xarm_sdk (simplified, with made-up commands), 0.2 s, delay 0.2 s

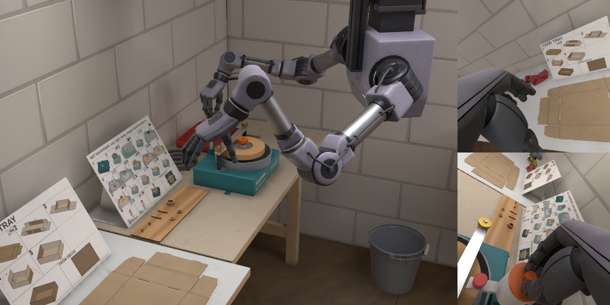R 506 -543 263, 4 1 -100, 75 66 4, 10, tips 15 31 124, 21 56 125, 5 55 125, -12 42 56, -28 40 50. L 593 425 528, 0 0 -100, -100 0 0, 96, tips 15 12 123, 26 -105 124, 5 -106 125, -16 -106 122, -40 -102 103. Base. Camera 699 1799 1202, -10 -90 -43, -99 11 -1
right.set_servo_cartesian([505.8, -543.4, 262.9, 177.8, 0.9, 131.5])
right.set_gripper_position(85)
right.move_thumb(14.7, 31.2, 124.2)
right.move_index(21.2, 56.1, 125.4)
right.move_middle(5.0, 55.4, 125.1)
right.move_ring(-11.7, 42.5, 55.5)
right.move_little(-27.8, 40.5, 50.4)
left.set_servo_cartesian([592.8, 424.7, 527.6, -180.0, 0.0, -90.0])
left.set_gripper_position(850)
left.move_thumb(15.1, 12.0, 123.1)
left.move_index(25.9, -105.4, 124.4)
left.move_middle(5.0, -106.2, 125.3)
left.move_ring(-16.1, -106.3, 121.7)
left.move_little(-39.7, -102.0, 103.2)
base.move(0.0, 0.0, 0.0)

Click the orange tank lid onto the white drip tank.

right.set_servo_cartesian([504.8, -541.9, 258.8, 178.3, 0.7, 131.5])
right.set_gripper_position(93)
right.move_thumb(14.6, 30.1, 124.2)
right.move_index(21.2, 57.1, 125.5)
right.move_middle(5.0, 56.4, 125.1)
right.move_ring(-11.7, 42.5, 55.4)
right.move_little(-27.8, 40.5, 50.3)
left.set_servo_cartesian([592.7, 424.7, 527.3, -180.0, 0.0, -90.0])
left.move_thumb(15.0, 12.0, 123.1)
base.move(0.0, -0.1, 0.0)
